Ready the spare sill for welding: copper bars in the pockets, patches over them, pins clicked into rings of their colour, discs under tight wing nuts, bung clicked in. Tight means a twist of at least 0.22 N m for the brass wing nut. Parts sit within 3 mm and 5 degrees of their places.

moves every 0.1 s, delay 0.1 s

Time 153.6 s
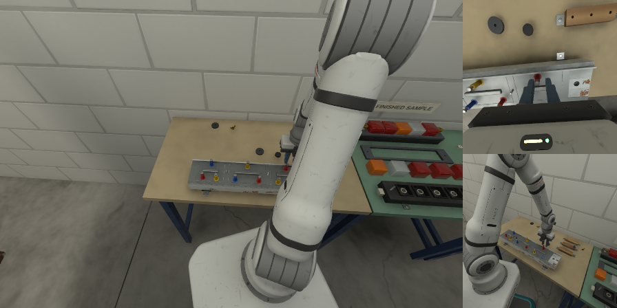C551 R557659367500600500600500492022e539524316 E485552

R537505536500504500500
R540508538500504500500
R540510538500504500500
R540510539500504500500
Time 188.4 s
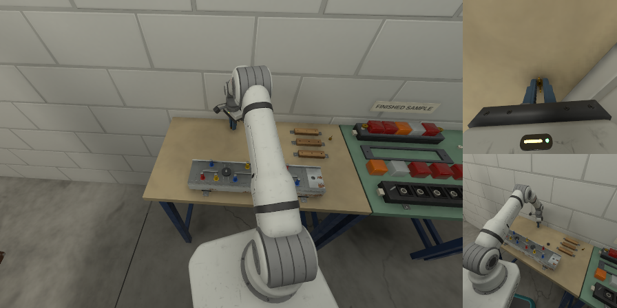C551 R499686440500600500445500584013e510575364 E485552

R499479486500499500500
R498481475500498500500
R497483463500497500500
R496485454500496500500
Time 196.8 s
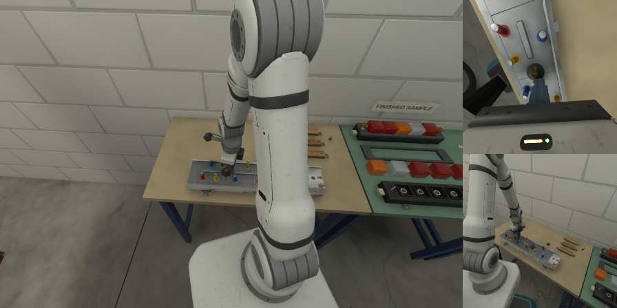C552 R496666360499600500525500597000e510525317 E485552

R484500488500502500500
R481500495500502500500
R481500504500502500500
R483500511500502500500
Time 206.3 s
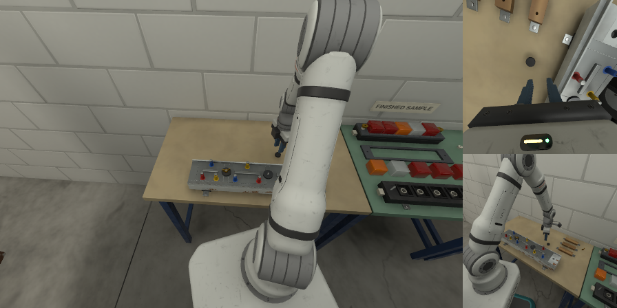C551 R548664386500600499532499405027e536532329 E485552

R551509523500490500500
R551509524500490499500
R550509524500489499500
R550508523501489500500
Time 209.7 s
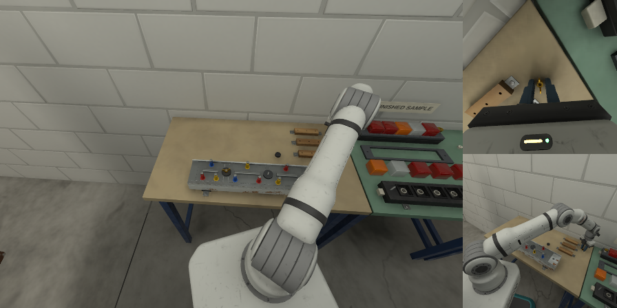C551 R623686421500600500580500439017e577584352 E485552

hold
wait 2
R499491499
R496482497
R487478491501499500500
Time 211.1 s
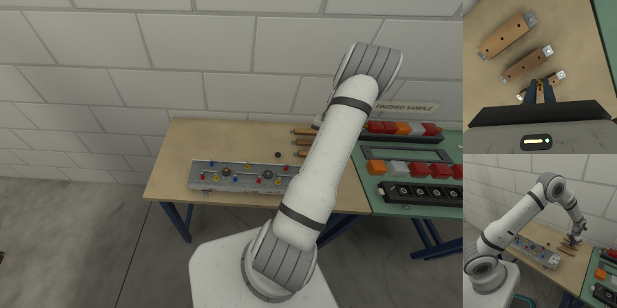C552 R596672401500600500586500450013e562551341 E485552

R456486468500494500500
R455486468499495500500
R455487468499495501500
R456487468500494501500
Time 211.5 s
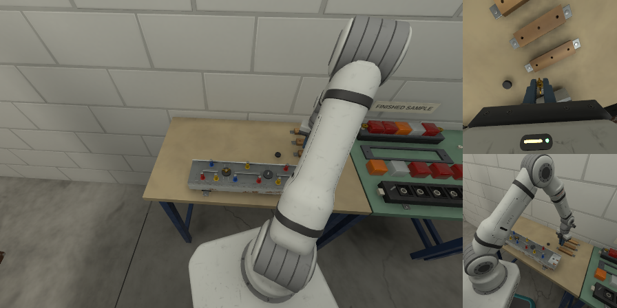C551 R578666388501600500590500457013e551538332 E485552

R456487468500494501500
R455487468499494500500
R455489468499494500500
R456495469500494500500
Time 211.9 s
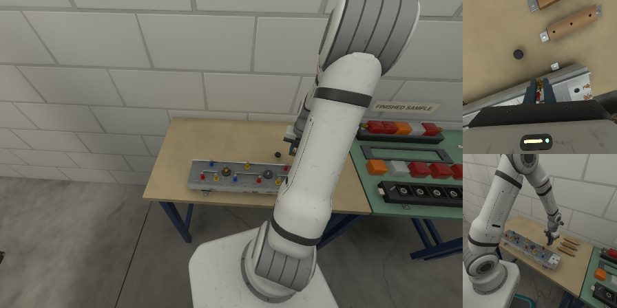C551 R559661375500600500594500465013e541528322 E485552

R457501469500494501500
R461506472500494501500
R467508477499495501500
R477509484
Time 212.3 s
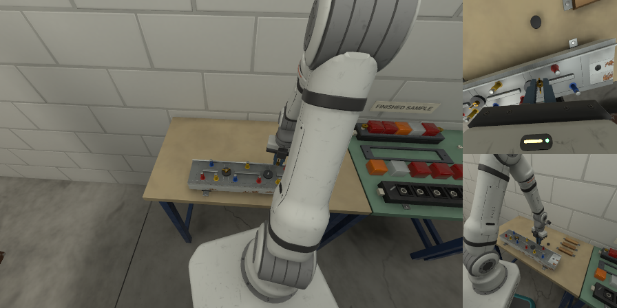C551 R541661362500600500596500473013e532523314 E485552

R486509491500499500500
R494506496
hold
hold
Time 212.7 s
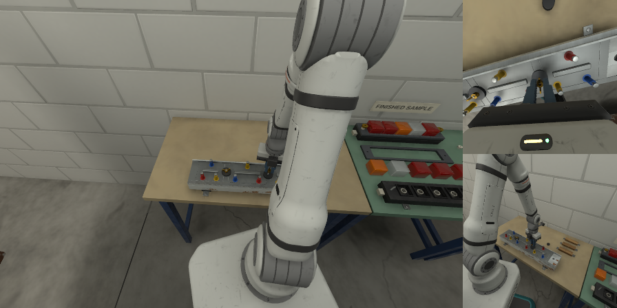C552 R534664358500600500597500475013e529523315 E485552

hold
R500500500
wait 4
R500501500
R501503500
R501505500
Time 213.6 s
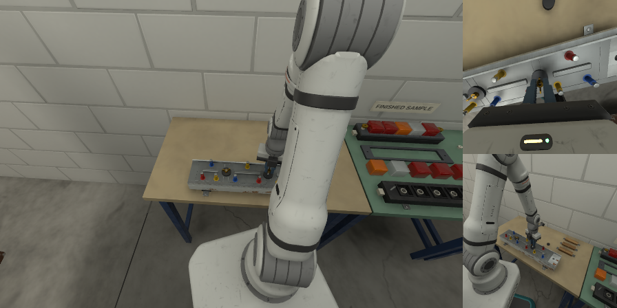C551 R534664358500600500597500475013e529523315 E485552

R500505500
R500505500
R500505500
R500506500
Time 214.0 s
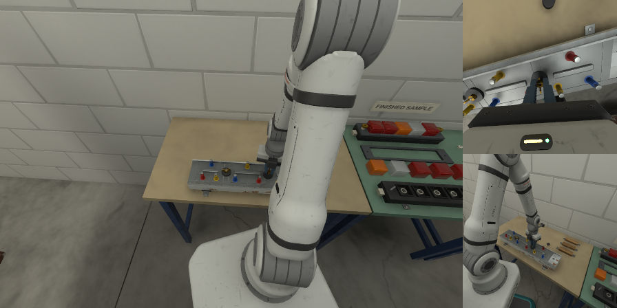C551 R534666358500600500597500475013e529524317 E485552

R500506500
R500504499
R500500500
hold
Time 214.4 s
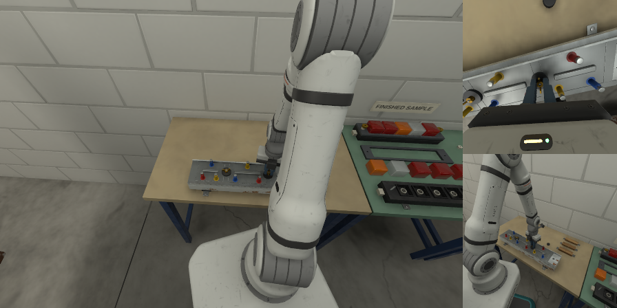C551 R534668358500600500597500475013e530525319 E485552

hold
hold
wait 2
R501500499500523500500
R501500499500546500500
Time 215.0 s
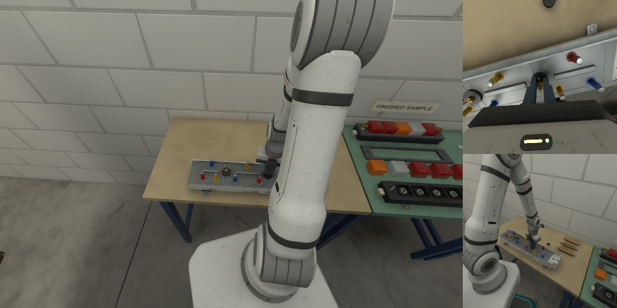C551 R534668358500600500597500475013e530525319 E485552

R500500499500557500500
R500500500500554500510
R500500500500535500508
hold
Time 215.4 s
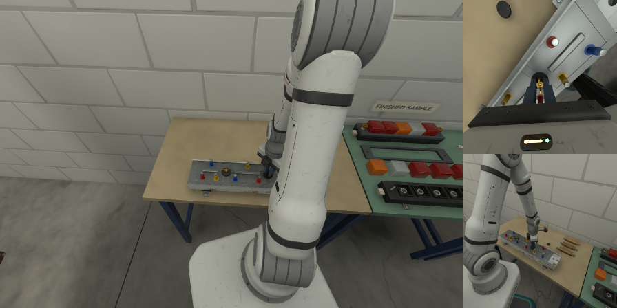C551 R534668358500600500565500424013e530525318 E485552

R500500500500502500500
R500498500
R500490499
R501483497500500500479
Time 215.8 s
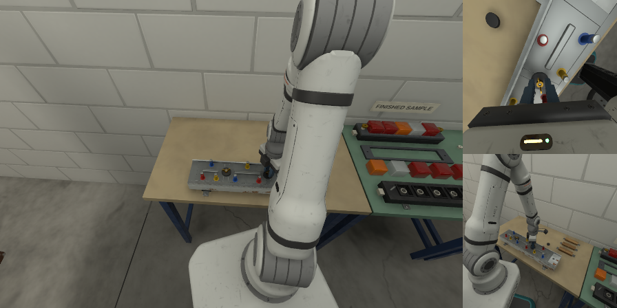C551 R534668358500600500548500412021e530525318 E485552

R505487489
R507496483500499500500
R499503487500495500500
R488506494500490500500
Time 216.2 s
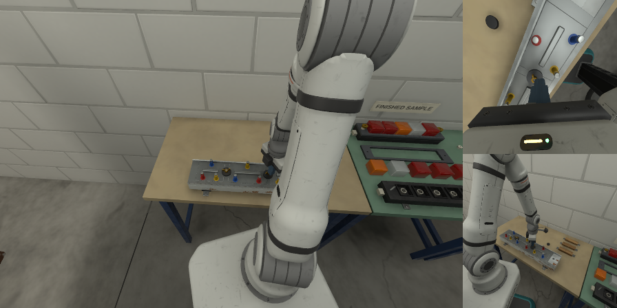C551 R536663354500600500548500412000e530522312 E485552

R483506504500487500500
R484505510499487500500
R490502516500488500500
R496501519500487500500
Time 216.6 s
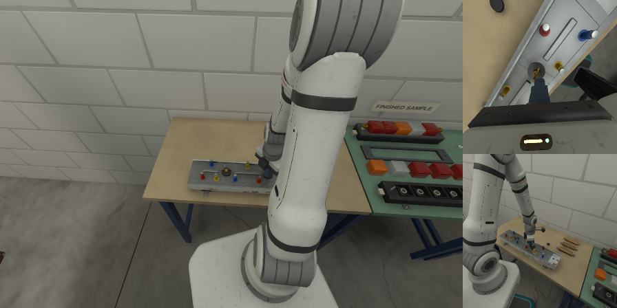C551 R531665354500600500561500421000e527522314 E485552

R504500519500487500500
R511500517500487501500
R517500512501488501500
R520500504501488500500
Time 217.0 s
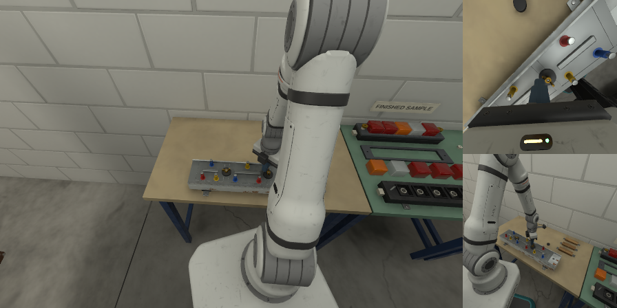C551 R531666361500600500575500434000e528524318 E485552

R518500494500487499500
R515500488500487500500
R509500483500487500500
R503500481500488500500
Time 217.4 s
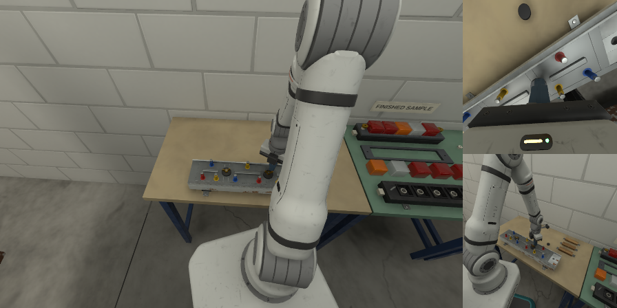C552 R539666360500600500586500448000e532524318 E485552

R494500481500487500500
R488500483500487500500
R483500490500487500500
R481500499500488500500
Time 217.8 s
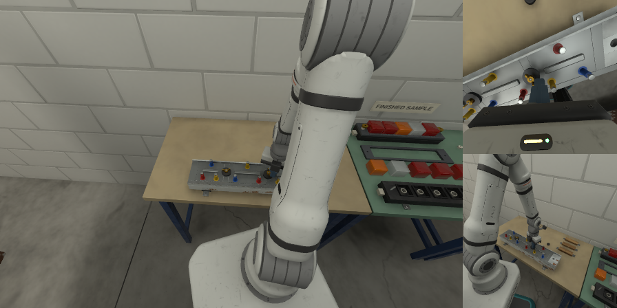C551 R537666353500600501594501465000e531523314 E485552

R482500506499488500500
R485500512499487500500
R492500517500487500500
R499500520500488500500
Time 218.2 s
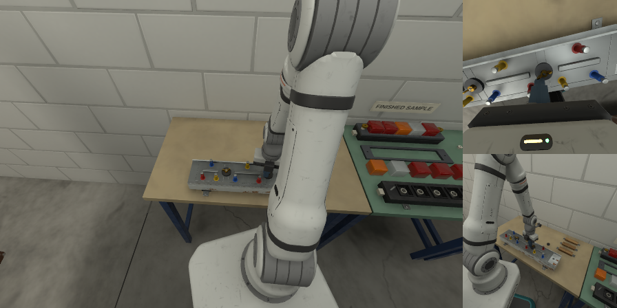C551 R530666355500600500598500482000e527523315 E485552

R507500519501488500500
R513500516500487500500
R518500508500487501500
R520499501501487500500
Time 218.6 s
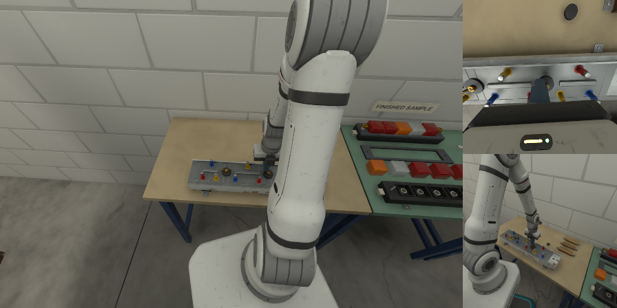C552 R532666361500600499600500500000e528525319 E485552

R518500492501488500500
R513500486500488500500
R506500482500488500500
R500500479500487499500
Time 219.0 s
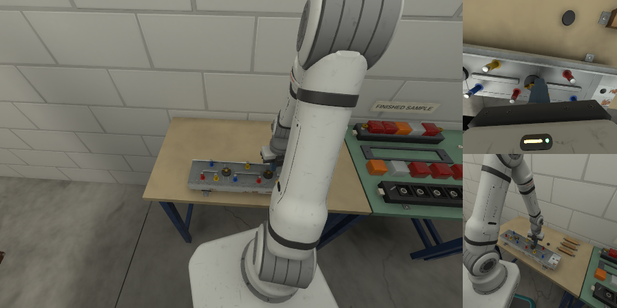C551 R539666360499600500598500518000e532524318 E485552

R492500481500487499500
R486500487499487500500
R482500494499487500500
R481500501500488500500
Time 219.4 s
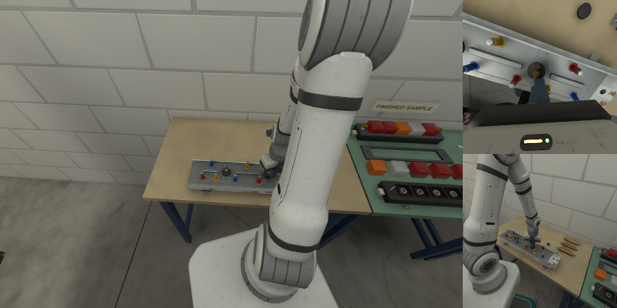C551 R537666353500600501594499534000e530523314 E485552

R483500509500488500500
R487500515500487501500
R495500519500487501500
R502500520500487500500
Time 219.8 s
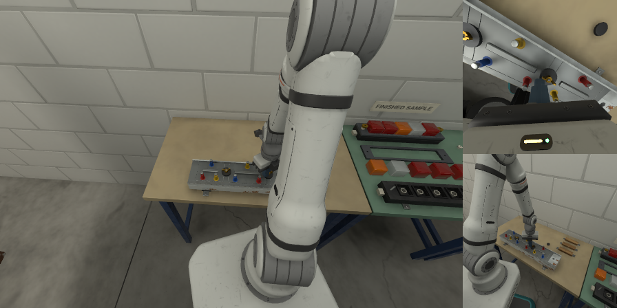C551 R530666355500600500585500553000e527523316 E485552

R510500517500488500500
R515500513501488500500
R519500506501487500500
R519500497500487500500
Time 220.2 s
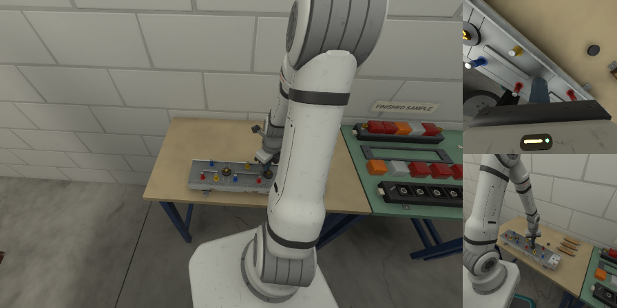C551 R533666362500600500574500567000e529525319 E485552

R516499489500488500500
R512500484500488500500
R504500481500487500500
R496500481500487500500
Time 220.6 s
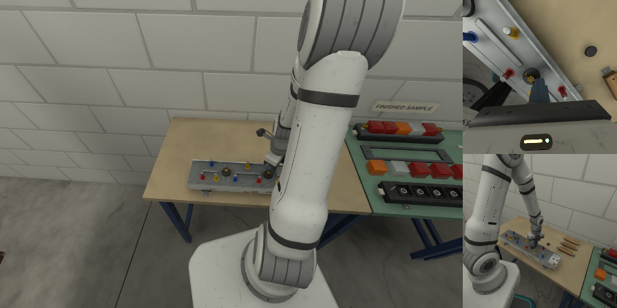C552 R539666359500600500561500579000e532524317 E485552

R489500484500487500500
R484500487500487500500
R481499497500487500500
R481500504499488500500
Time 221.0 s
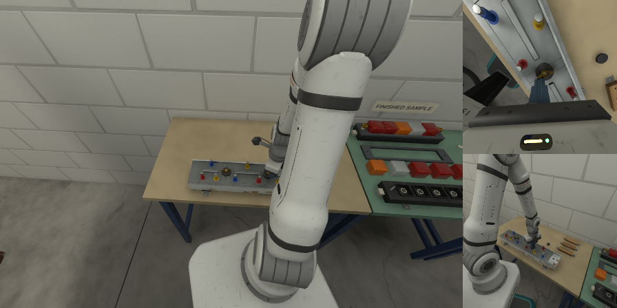C551 R536666353500600501545500589000e530523314 E485552

R485500512500488500500
R490500517500488500500
R498500519500487500500
R505500519500487500500
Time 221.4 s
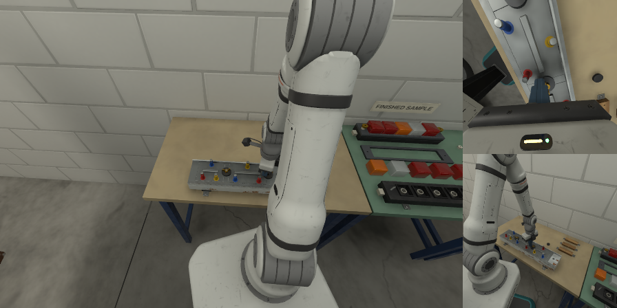C551 R530666356500600500528500596000e527523316 E485552

R512500517501487500500
R517500510500488500500
R519500501500488500500
R519499497500488500500
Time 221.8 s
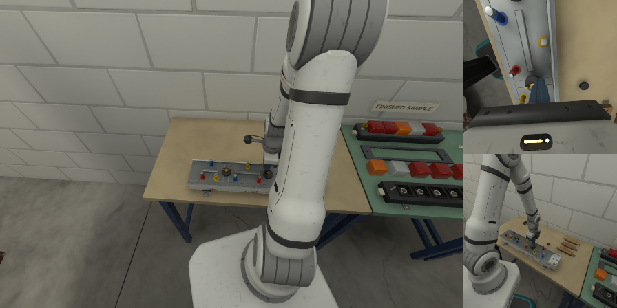C551 R533666362500600500510500599000e529525319 E485552

R512494495500492500500
R503489496500497500528
R493491492
R487497487
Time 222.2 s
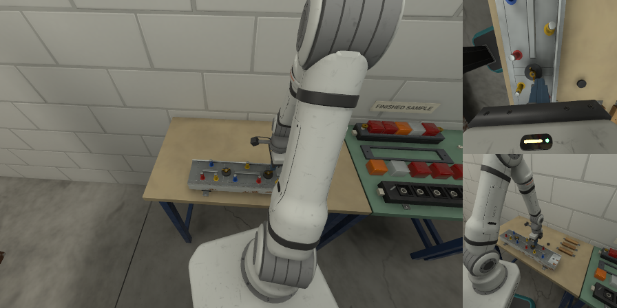C552 R538665361500600500499500600000e531524317 E485552

R489500489
hold
hold
hold
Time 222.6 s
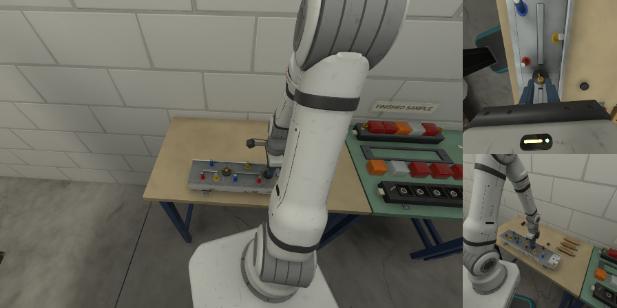C551 R535663357500600500499500600027e529522314 E485552

hold
hold
R499506501
R499512501
R499513501
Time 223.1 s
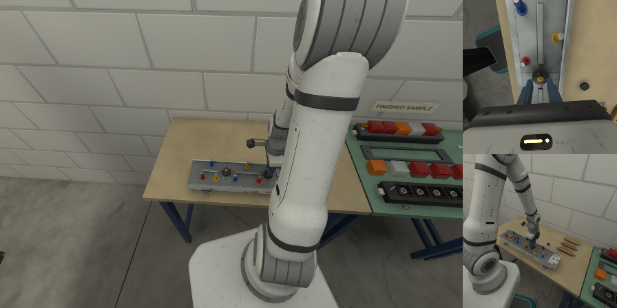C551 R534664358500600500499500600028e529523315 E485552

R500510500
R500505499
hold
hold
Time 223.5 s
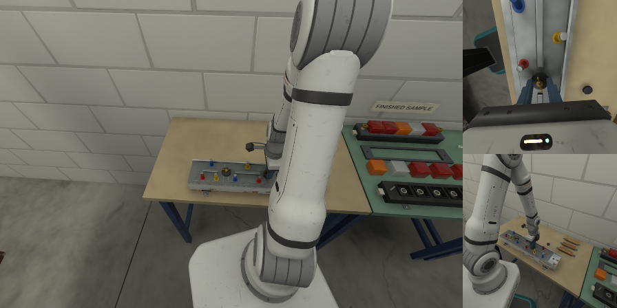C551 R534668358500600500499500600028e530525319 E485552

R500500500501500500472
hold
R500500500500500500500
hold
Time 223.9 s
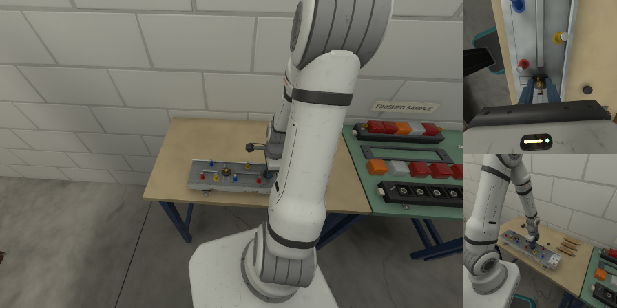C551 R534669358500600501499499600025e530525319 E485552

hold
hold
R500500500500504500500
R500500500500521500500
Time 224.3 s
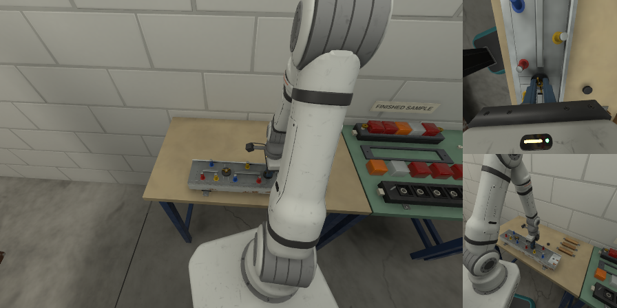C551 R534669358500600500499500600013e530525319 E485552

R500500500500541500500
R500500500500552500500
R500500500500554500500
R500499500500554500500
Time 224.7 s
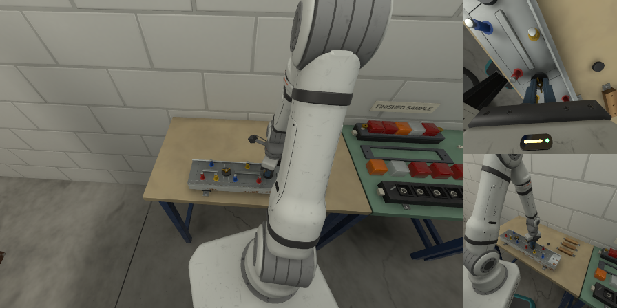C551 R534669358500600500554500584013e530525319 E485552

R500499500500554500500
R500499500500554500500
R500499500500554500500
R500499500500554500500
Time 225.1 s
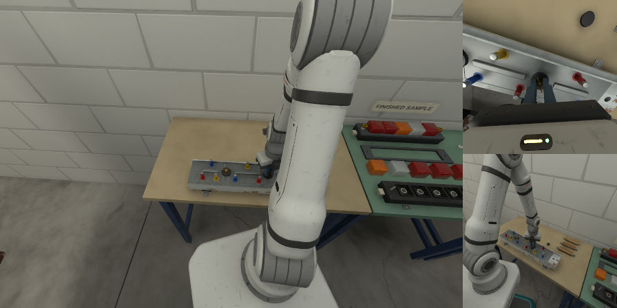C551 R534669358500600500595500532013e530525319 E485552

R500499500500554500500
R500499500500554500500
R500499500500554500500
R500499500500554500500
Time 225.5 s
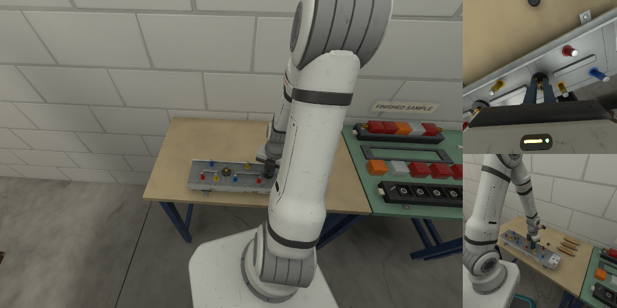C551 R534669358500600500590500457012e530525319 E485552

R500499499500555500500
R500499500500555500500
R500499500500553500500
R500500500500487500500
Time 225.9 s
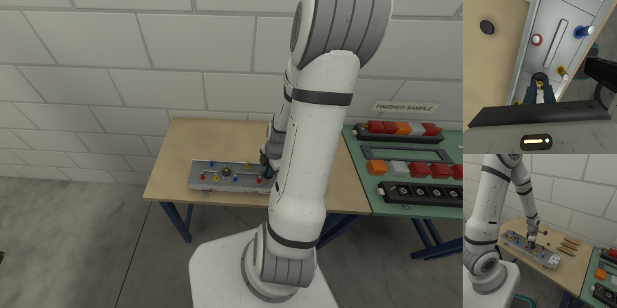C551 R534669358500600500527500404012e530525319 E485552

hold
hold
hold
hold
